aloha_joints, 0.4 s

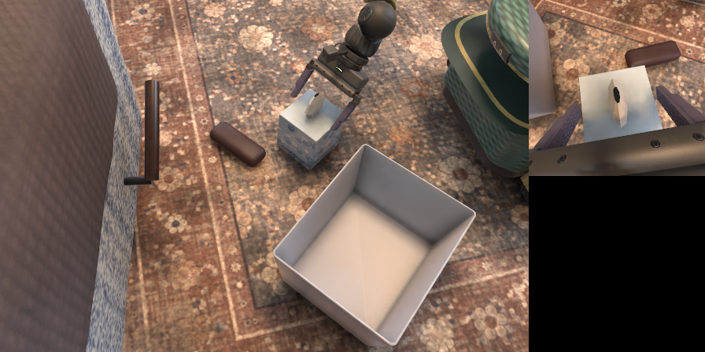R joints 69 91 52 127 -156 38 -122, 493 -64 146, 56 26 -79, 55 -83 11, 110. Torso joints 102. Camera 776 534 945, -14 -49 -86, -97 23 3
[1.197, 1.587, 0.909, 2.222, -2.730, 0.664, -2.137, 1.00, 0.102]

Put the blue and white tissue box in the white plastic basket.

[1.208, 1.575, 0.914, 2.174, -2.621, 0.562, -2.198, 1.00, 0.099]
